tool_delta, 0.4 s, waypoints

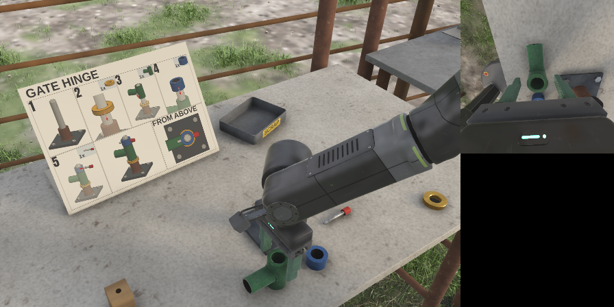R 90 671 522, 0 100 0, -53 0 85, 70. Camera 742, 0 62 78, 100 0 0

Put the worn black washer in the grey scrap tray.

R494518437500484494508
